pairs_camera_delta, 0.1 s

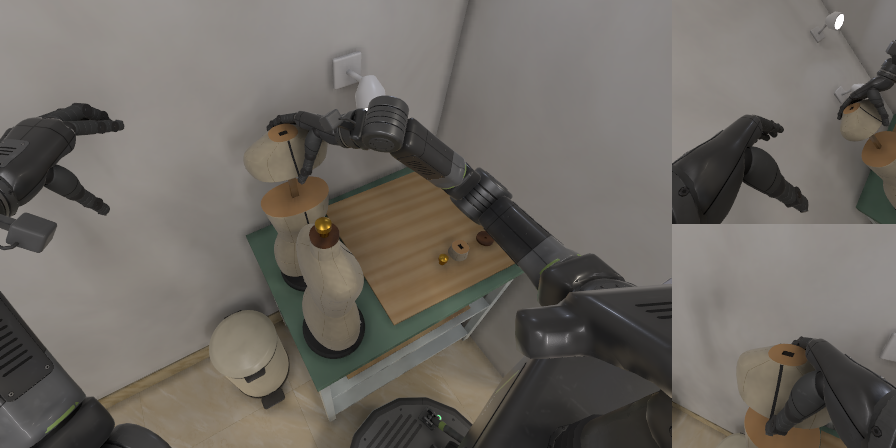R -98 -135 701, -60 57 56, -50 -82 29, 96, tips 8 -9 123, 20 119 116, 2 105 124, -16 102 120, -29 116 94. L -315 -80 480, 12 4 99, -11 99 -3, 96, tips 15 12 123, 21 -106 124, 4 -106 125, -13 -107 122, -28 -104 102. Base. Camera 1640, -3 -60 -80

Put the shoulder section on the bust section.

R: position x=+1 y=+8 z=+11 grip=-5 thumb thumb_x=-3 thumb_y=+26 thumb_z=+3 index index_x=+1 index_y=+0 index_z=+0 middle middle_x=+1 middle_y=-12 middle_z=+1 ring ring_x=+1 ring_y=-14 ring_z=+2 little little_x=+1 little_y=+0 little_z=+0 | L: index index_x=+0 index_y=+0 index_z=+0 middle middle_x=+0 middle_y=+0 middle_z=+0 | base forward=+0 left=+0 turn_left=+0.0
